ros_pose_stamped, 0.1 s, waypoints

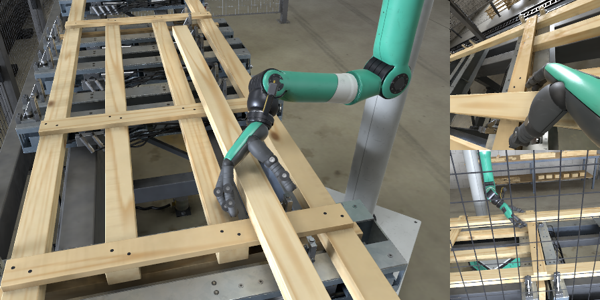R 558 -103 88, 41 72 -56, 69 -65 -33, 113, tips 21 -7 153, 30 127 154, 8 125 151. Camera 1168 183 680, -70 -43 -57, -53 85 0
pose: {position: {x: 0.5581, y: -0.1030, z: 0.0879}, orientation: {x: -0.837, y: -0.280, z: -0.350, w: 0.313}}
gripper: {position: 0.1126}
thumb: {thumb_x: 0.0214, thumb_y: -0.0073, thumb_z: 0.1533}
index: {index_x: 0.0295, index_y: 0.1267, index_z: 0.1539}
middle: {middle_x: 0.0079, middle_y: 0.1249, middle_z: 0.1506}

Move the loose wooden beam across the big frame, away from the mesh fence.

pose: {position: {x: 0.5577, y: -0.1030, z: 0.1098}, orientation: {x: -0.839, y: -0.279, z: -0.349, w: 0.312}}
gripper: {position: 0.1190}
thumb: {thumb_x: 0.0212, thumb_y: -0.0141, thumb_z: 0.1512}
index: {index_x: 0.0302, index_y: 0.1304, index_z: 0.1540}
middle: {middle_x: 0.0056, middle_y: 0.1309, middle_z: 0.1545}
